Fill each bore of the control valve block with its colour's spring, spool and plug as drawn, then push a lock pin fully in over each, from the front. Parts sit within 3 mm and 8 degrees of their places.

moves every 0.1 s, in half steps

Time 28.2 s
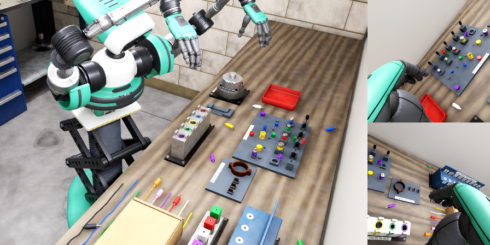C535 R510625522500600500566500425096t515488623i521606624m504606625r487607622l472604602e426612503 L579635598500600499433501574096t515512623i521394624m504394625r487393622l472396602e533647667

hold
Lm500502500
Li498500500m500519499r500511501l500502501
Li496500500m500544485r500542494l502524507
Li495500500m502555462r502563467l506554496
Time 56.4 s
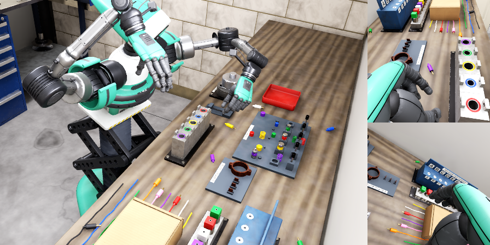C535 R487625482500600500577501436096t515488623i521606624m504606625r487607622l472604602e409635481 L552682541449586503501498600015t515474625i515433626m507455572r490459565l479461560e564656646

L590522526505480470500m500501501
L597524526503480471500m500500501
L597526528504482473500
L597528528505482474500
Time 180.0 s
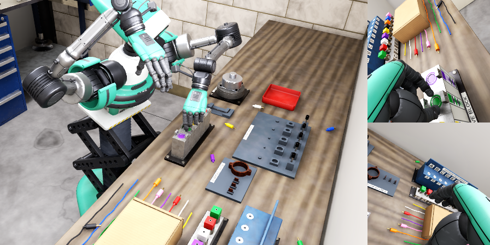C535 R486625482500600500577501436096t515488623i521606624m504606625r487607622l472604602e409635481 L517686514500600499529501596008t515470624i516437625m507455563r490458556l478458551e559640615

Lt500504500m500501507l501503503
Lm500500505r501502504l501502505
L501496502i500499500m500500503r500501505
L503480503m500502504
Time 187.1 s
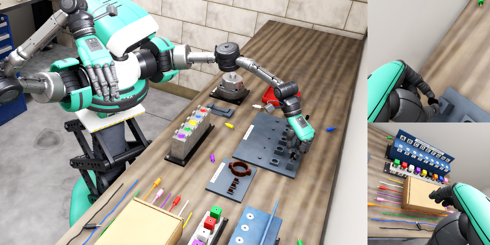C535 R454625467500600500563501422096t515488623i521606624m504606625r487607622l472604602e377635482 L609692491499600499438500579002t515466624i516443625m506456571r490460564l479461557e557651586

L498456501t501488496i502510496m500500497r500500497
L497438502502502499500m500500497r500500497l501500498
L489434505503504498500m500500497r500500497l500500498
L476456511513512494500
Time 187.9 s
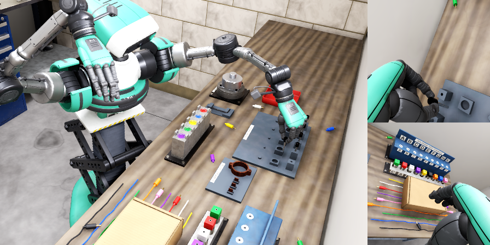C535 R454625467500600500563501422096t515488623i521606624m504606625r487607622l472604602e378635482 L599680496512598517454491588001t515465624i516443625m506456565r490460558l479460552e554643588

L449502522524526486500m500499498r500499499l500499499
L449502522526526488500
L451504523526526488500m500499499r499499499l500499499
L449506522526526488500
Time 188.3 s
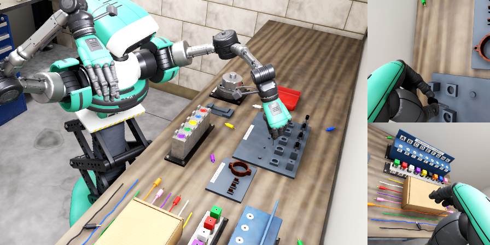C535 R454625468500600500563501422096t515488623i521606624m504606625r487607622l472604602e378635482 L590681500525592529468480593002t515465624i516443625m506455563r490459557l478459552e554640591

L449504522524526486500
L453504519523524487500r500499499e492480506
L457504519522520490500
L468502514517514493500
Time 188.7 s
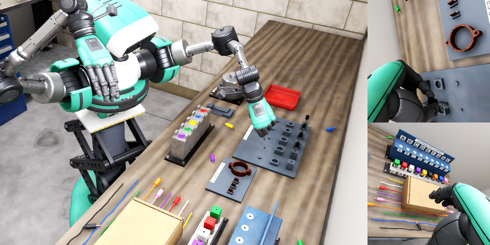C535 R453625468500600500563501422096t515488623i521606624m504606625r487607622l472604602e378635482 L581682505539584538481467592002t515465624i516443625m506455563r490458556l478459551e553637592

L482500509511510495500
L493500504
hold
hold
hold
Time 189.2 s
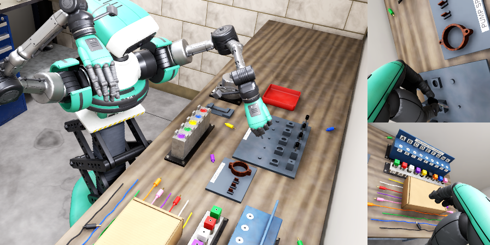C535 R454625468500600500563501422096t515488623i521606624m504606625r487607622l472604602e378635482 L578682506543581540485462591002t515465624i516443625m506455563r490458556l478459551e553636592

B496504494
B488510484
B479518472
B472525462
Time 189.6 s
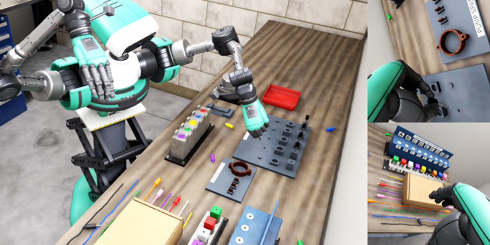C535 R449626471499600501559501420096t515488623i521606624m504606625r487607622l472604602e373635490 L575682505544581539488462592002t515465624i516443625m506455563r490458556l478459551e553636593

L497494510 B466532453
B462536446
B459539442
B458540441
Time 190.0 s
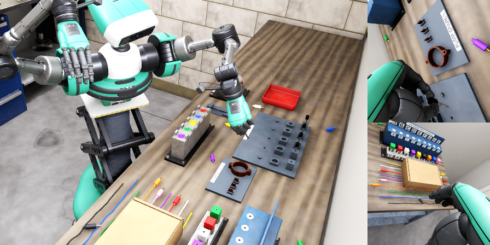C535 R432625493500600501547501412096t515488623i521606624m504606625r487607622l472604602e361635521 L562682507550581532502462593002t515465624i516443625m506455563r490458556l478459551e554636597

B458540442
B461537445
B465533450
B471527459
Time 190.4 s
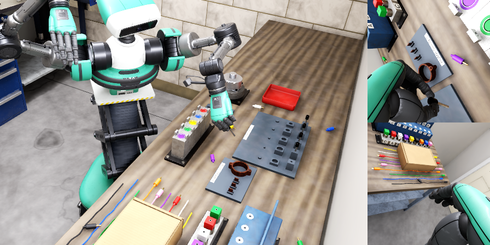C535 R419625518500600500532500405096t515488623i521606624m504606625r487607622l472604602e353635557 L549681511554581523517463591002t515465624i516443625m506455563r490458556l478459551e555636600

B478520469
B486513480
B494506491
hold
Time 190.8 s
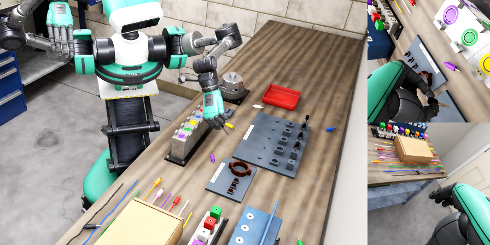C535 R415625528500600500525500403096t515488623i521606624m504606625r487607622l472604602e351635571 L545681513556581519523463590002t515465624i516443625m506455563r490458556l478459551e556636601

hold
Lt502489497r500499500
hold
hold
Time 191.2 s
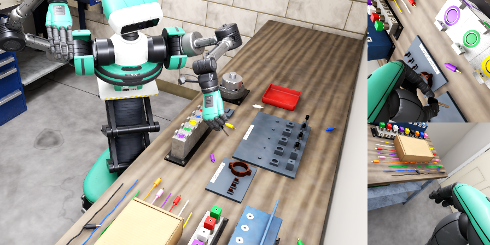C535 R415625527500600501526501403096t515488623i521606624m504606625r487607622l472604602e351635571 L545682512556581520523462590002t516465624i516443625m506455563r490457556l478459551e556636601

hold
hold
hold
L491498511503506495500
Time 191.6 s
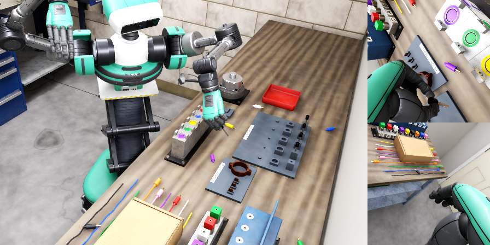C535 R415625527500600501526501403096t515488623i521606624m504606625r487607622l472604602e351635571 L545682512556581520523462590002t516465624i516443625m506455563r490457556l478459551e556636601

L481496523508512488500
L470496536513518483500
L463496540516524479500
L460496544517526477500
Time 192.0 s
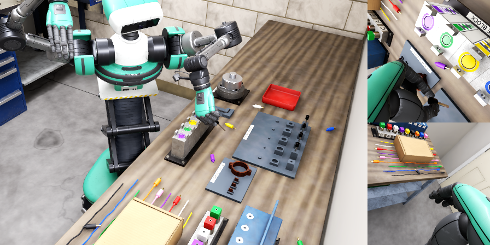C535 R415625527500600501526501403096t515488623i521606624m504606625r487607622l472604602e351635571 L540681518567572518529453583002t516465624i516443625m506455563r490457556l478459551e556634602

L459496545518526479500e486478503
L460496548518526479500
L460496548518526476500
L461498546518526476500
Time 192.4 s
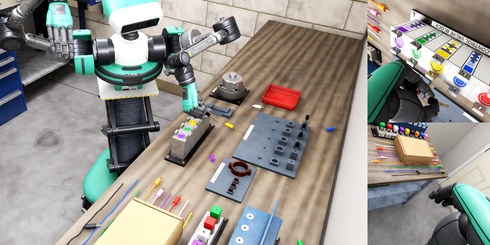C535 R415625527500600501526501403096t515488623i521606624m504606625r487607622l472604602e351635571 L533680526579560513534439572002t516465624i516443625m506455563r490457556l478459551e553630603

L461498546518524479500
L462498545518524479500
L463498543517526477500e477478499
L466498542518526476500
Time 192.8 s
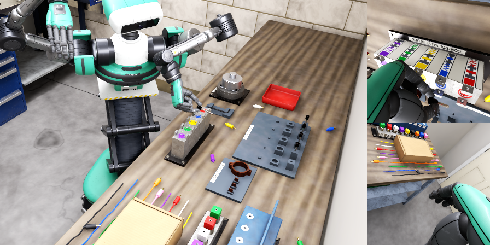C535 R415625527500600501526501403096t515488623i521606624m504606625r487607622l472604602e351635571 L525679536590544503534425557002t516465624i516443625m506455563r490457556l478459551e550626603

L469500542519524477500
L471500538518524479500
L472502537517526477500
L473504535517526477500
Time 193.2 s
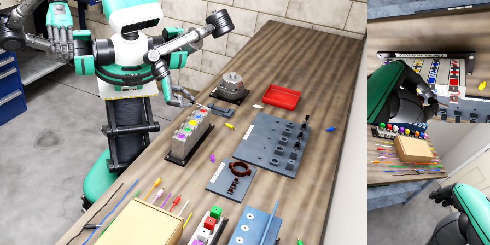C535 R415625527500600501526501403096t515488623i521606624m504606625r487607622l472604602e351635571 L519679543595528491530414541002t516465624i516443625m506455563r490457556l478459551e545623602

L472506537517524477500
L461516551517524477500e466482490
L452528564516522479500e458484485
L460540560516522479500e457492478
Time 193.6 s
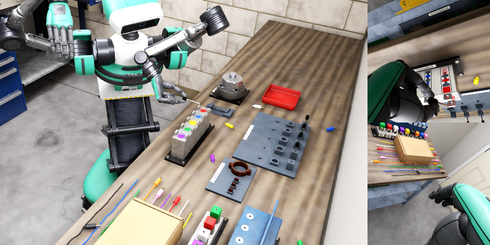C535 R415625527500600501526501403096t515488623i521606624m504606625r487607622l472604602e351635571 L510682554596512474519405523002t516465624i516443625m506455563r490457556l478459551e539620600

L477544540518524479500
L499532516517522480500
L513520501515520481500
L517508496510516488500
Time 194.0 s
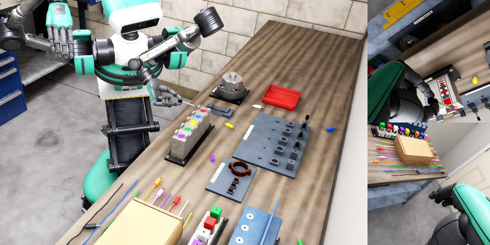C535 R415625527500600501526501403096t515488623i521606624m504606625r487607622l472604602e351635571 L509688558591502459507401510002t516465624i516443625m506455563r490457556l478459551e534621596

L511504498507510493500
L506500499
hold
L500500500500500500500
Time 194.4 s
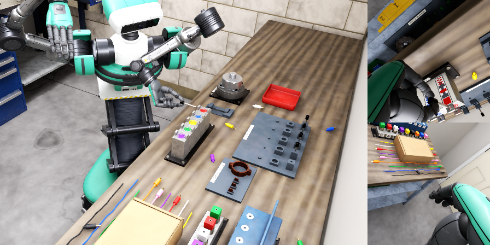C535 R415625527500600501526501403096t515488623i521606624m504606625r487607622l472604602e351635571 L510689558589500455503400507002t516465624i516443625m506455563r490457556l478459551e535621596

hold
L500498500
L506496499
L509496496
L512498496
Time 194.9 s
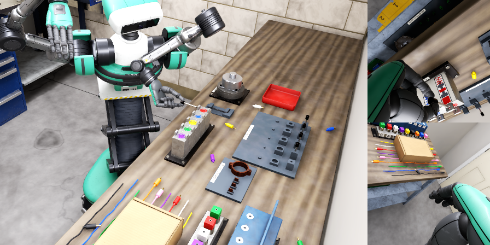C535 R415625527500600501526501403096t515488623i521606624m504606625r487607622l472604602e351635571 L511689557589500455503400507002t516465624i516443625m506455563r490457556l478459551e536621597

L513498494
L509498496
hold
hold
hold
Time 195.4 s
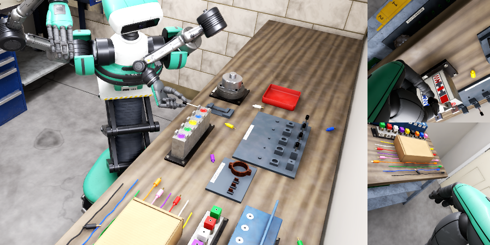C535 R415625527500600501526501403096t515488623i521606624m504606625r487607622l472604602e351635571 L513688556589500455503400507002t516465624i516443625m506455563r490457556l478459551e537621598

L512502496499500497500
L524502489
L530502486499500497500
L530500486
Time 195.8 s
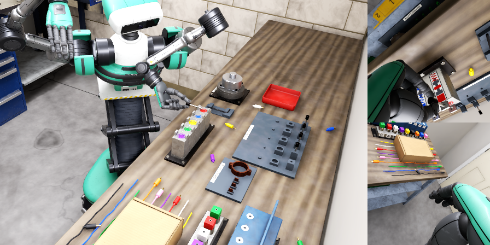C535 R415625527500600501526501403096t515488623i521606624m504606625r487607622l472604602e351635571 L517689555589498455502400507002t516465624i516443625m506455563r490457556l478459551e539622599

L530500486
L530500486
L525500487
L517498492e506498509
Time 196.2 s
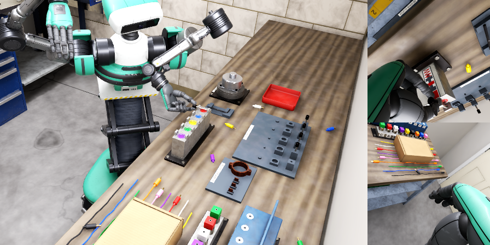C535 R415625527500600501526501403096t515488623i521606624m504606625r487607622l472604602e351635571 L523689551589498455501400507002t516465624i516443625m506455563r490457556l478459551e544623601

hold
L503500499
L500500500
hold
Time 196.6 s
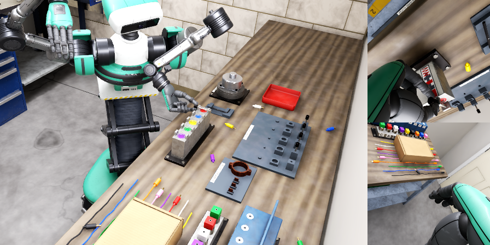C535 R415625527500600501526501403096t515488623i521606624m504606625r487607622l472604602e351635571 L524689551589498455501400507002t516465624i516443625m506455563r490457556l478459551e544622602

Lt500491498i501508498
Lt500497499i500503499
L503500499t500501500i500499500
Lt500502500
Lt500502500i500498500
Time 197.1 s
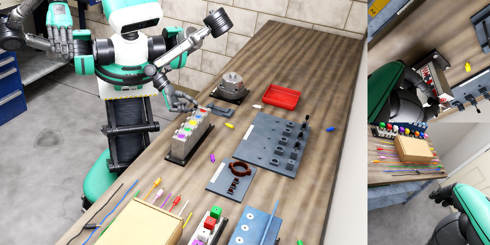C535 R415625527500600501526501403096t515488623i521606624m504606625r487607622l472604602e351635571 L524689551589498455501400507005t515468624i516441625m506455563r490457556l478459551e544622602

Lt500502500
Lt500505500i499493500m500500502r500501501l500501501
Li499491500m500499504r500500503l501502503
Li499490500m500501505r500501504l501502505
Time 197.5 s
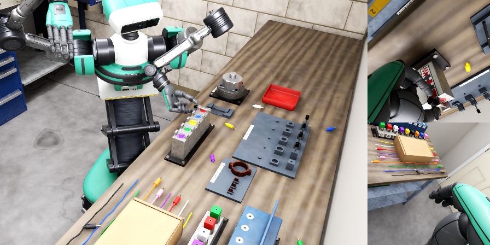C535 R415625527500600501526501403096t515488623i521606624m504606625r487607622l472604602e351635571 L524689551589498455501400507013t515472624i515435625m506454566r490457558l478460553e544622602

Li499493500m500502507r500503505
L497498501499500502500i499495500r500503504
L487490506498498503500m500501504r500502504l500500502
L483476508495494504500i500501500m500500502r500500502
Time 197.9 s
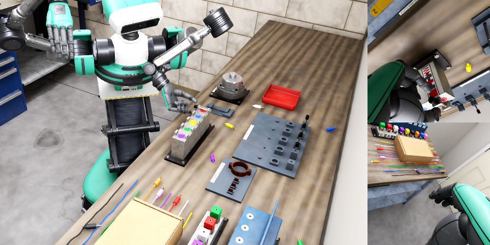C535 R415625527500600501526501403096t515488623i521606624m504606625r487607622l472604602e351635571 L523687552590499456503400508015t515473624i514429625m507457573r490461564l479461557e544622602

L510450495488488511500i501504500m500500502r500500502l500500502
L548430473483482520500
L582434457482480521500i501508500r500500502l500500502e574526554
L608446445480480516500i501520499r500499501e573538546
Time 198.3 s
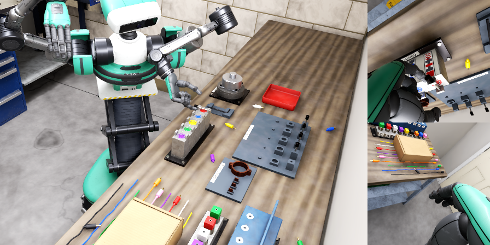C535 R413625528500600500525500403096t515488623i521606624m504606625r487607622l472604602e351635571 L525678550593510464516403515027t515473624i516405625m507457574r490461565l478461559e551623609

L625470437475476513500i501536499
R524504484 L516514489502500501500t500514500i499536502e497498498 B500500500
Li494551503
Li500537496
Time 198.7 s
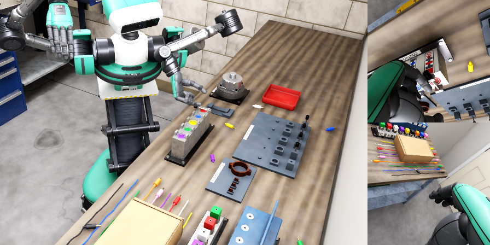C535 R416626526499600501526501403096t515488623i521606624m504606625r487607622l472604602e351635572 L530678547592520466526404513025t515485625i516433624m507457574r490460566l478461559e556626612

Li499499500
L491490511i499485502
Lt500501500i499483502
Li500490501
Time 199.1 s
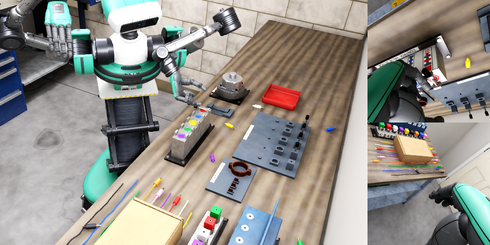C535 R414625528500600500525500403096t515488623i521606624m504606625r487607622l472604602e351635572 L529676548593515466522404516032t515487624i515423625m507457574r490460566l478461559e555625611

Li500496500
hold
Li500496500
hold
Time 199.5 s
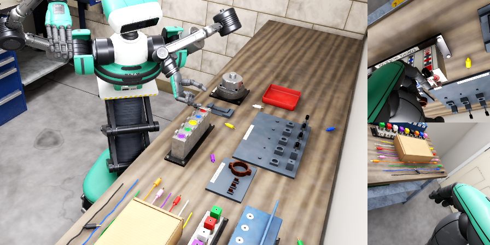C535 R414625528500600501525501403096t515488623i521606624m504606625r487607622l472604602e351635572 L529676548593515466522404516033t515488624i515422625m507457574r490460566l478461559e554625611

hold
Li499496500
Li499495500
L503490499t500494500i500505500
L505470496499498502500t500488500i500511500
L521466490493492507500t500488500i500512500
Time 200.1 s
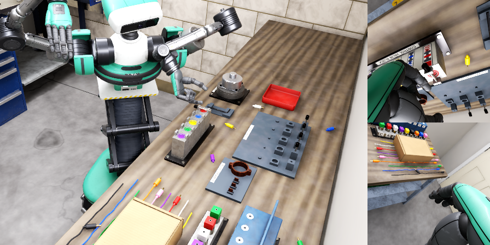C535 R414625528500600501525501403096t515488623i521606624m504606625r487607622l472604602e351635572 L530672547593516467522404517022t515480625i515428625m507457574r490460566l478461559e555624612

L544482478485484516500t500499500i500502500
L565500468480478520500t500495499i501506499m500500499r500500499l501500499
L574510462479476522500t500497500i500503500m499500500r500500501l501500500e540542516
L575512460478476524500e541548514
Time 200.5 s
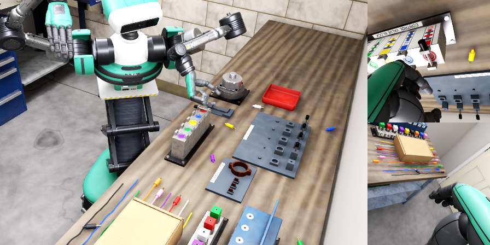C535 R414625528500600500525501403096t515488623i521606624m504606625r487607622l472604602e351635572 L543673541594527479533412534015t515475624i515433625m506457574r490460566l479461559e561630616

L574510462478476524500t500499500i500501500m500500501r500500501
L576508463478476524500t500494499i501507499m500500499r500500498l500500499
L575508464479476522500t500499500i499500500m500500501r500500499l500500501
L576508463479476522500i499498500l500500501
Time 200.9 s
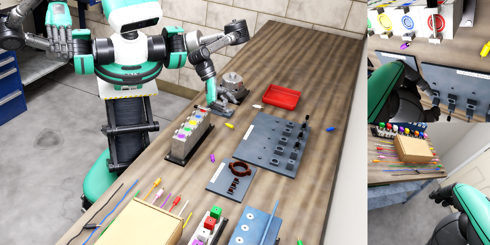C535 R414625528500600500525501403096t515488623i521606624m504606625r487607622l472604602e351635572 L559675533591541491539425554010t515472624i515436625m506457574r490460565l479461560e568638619

L576510463478476524500m500500501r500500501l500500501
L577510464478476524500
L577510464479476522500
L576508463479476522500e504512500
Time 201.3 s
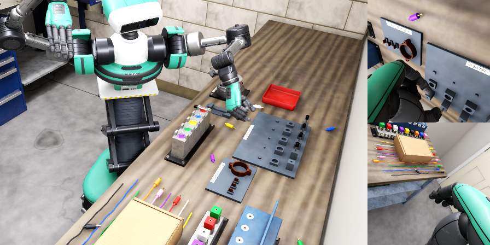C535 R414625528500600500525500403096t515488623i521606624m504606625r487607622l472604602e351635572 L575678526583555499539441571013t515473624i515433625m506457575r490460566l479461560e571643620

L576508463478476524500
L576508463476476523500
L577508464476476523500
L579508465479476522500
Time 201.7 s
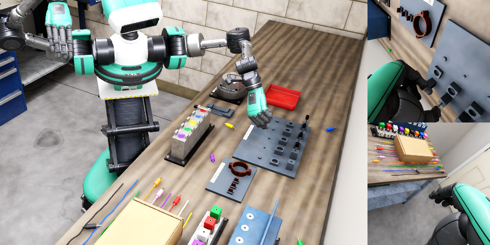C535 R414625528500600500525500403096t515488623i521606624m504606625r487607622l472604602e351635572 L589680519574568503535458584013t515473624i515433625m506457575r490460566l479461560e571646619

L577508464479476522500
L576508463479476522500
L576508463476476523500
L574510466476476523500e486510465
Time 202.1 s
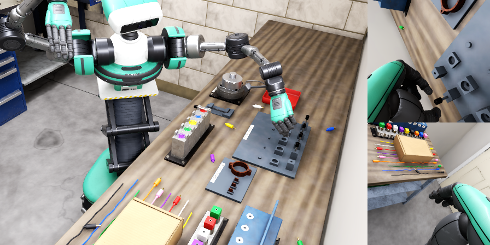C535 R414625528500600500525501403096t515488623i521606624m504606625r487607622l472604602e351635572 L607683510558581504522480595013t515473624i515433625m506457575r490460566l479461560e570650612

L570512468476476523500
L554514475479476522500
L530522486480478520500
L509518494483482515500
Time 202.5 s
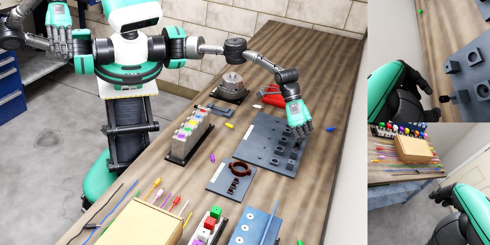C535 R414625527500600501525501403096t515488623i521606624m504606625r487607622l472604602e351635572 L616688506544590500508496600013t515473624i515433625m506457575r490460566l479461560e567653606

L502514501489488510500
L499506502494494506500
L498502499
hold
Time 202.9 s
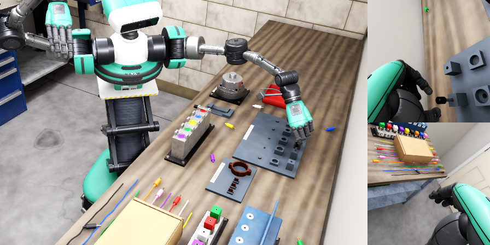C535 R414625528500600500525501403096t515488623i521606624m504606625r487607622l472604602e351635572 L616689506540592498504500600013t515473624i515433625m506457575r490460566l479461560e568654608

hold
hold
L499512502t500494500i500504500
L498522503497500501500
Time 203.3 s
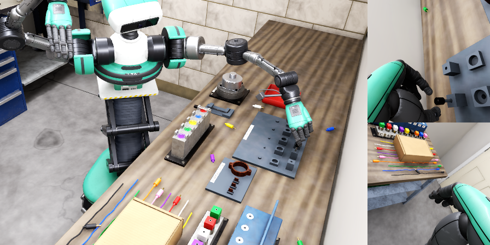C535 R414625528500600501525501403096t515488623i521606624m504606625r487607622l472604602e351635572 L616691506540591498504500600009t515470624i515435625m506457575r490460566l479461560e569655608

L499522502i500504500
L502512501t500496500i501504500
L500504500t500496500i501504500
L499500502t499496500i500504500
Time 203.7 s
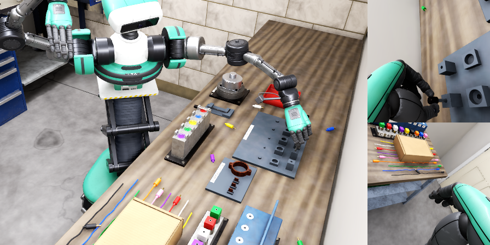C535 R414625528500600501525501403096t515488623i521606624m504606625r487607622l472604602e351635572 L616693506540592497504501600002t515466625i516439625m506457575r490460566l479461560e570656609

Lt499500500
Lt500496499i500504499m500500499r500500499l500500499
Lt501491497i501508497m500500497r500500497l500500497
Lt502488496i502510496l501500497
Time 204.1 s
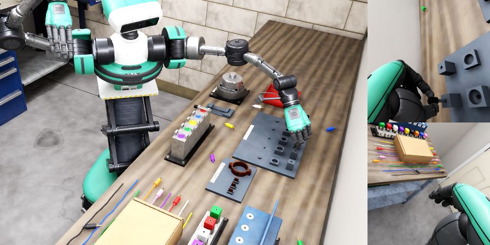C535 R414625528500600501525501403096t515488623i521606624m504606625r487607622l472604602e351635572 L616693506540592497504501600001t515465624i516441625m506457573r490460564l479461558e570656609

L500494500m500500497r500500497
L500476500t502488496i502510497m500500497r500500497l501499497
L497454501m500500497
L493438500501500498500t501489497m500500497r500500497l500500498
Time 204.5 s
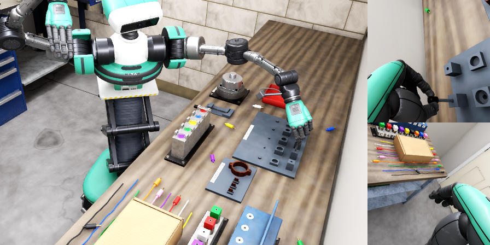C535 R414625528500600501525501403096t515488623i521606624m504606625r487607622l472604602e351635572 L615687506540592497504501600000t515464624i516441625m506457569r491460561l479460555e569654609

L483438504503504495500m500500497r500500497l500500498
L459458509507512485500
L434486515511520476500i501511496m500500497r499499498l500499498e515480543
L422502519511524471500e518484549
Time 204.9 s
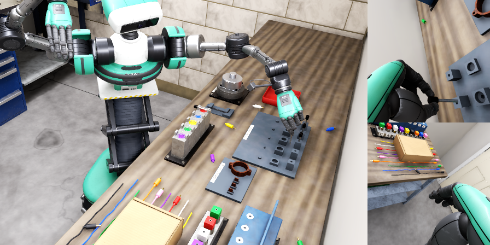C535 R414625528500600501525501403096t515488623i521606624m504606625r487607622l472604602e351635572 L608680508549587498511496599000t515464624i516441625m506456566r490460558l479460553e570650613

L419508520511524471500m500500497r499499498l500499498e514488542
L417506519511524471500
L417508519513524473500
L416504518513524473500m500499499r500498499l500499499
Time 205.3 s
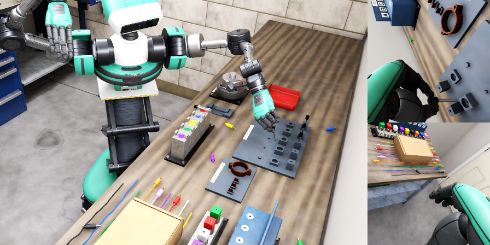C535 R414625528500600501525501403096t515488623i521606624m504606625r487607622l472604602e351635571 L590681512568573493528483594000t515464624i516441625m506456563r490459556l478459551e572648620

L419508520513524473500
L423508520510522473500
L433506517511520476500e498490503
L450504511508514484500e496486500
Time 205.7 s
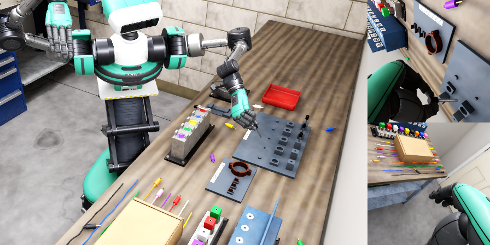C535 R414625528500600501525501403096t515488623i521606624m504606625r487607622l472604602e351635571 L575682516579559487537470588001t515464624i516441625m506455563r490457556l478458551e573647622

L467502507505508489500
L485500505503504495500
hold
hold
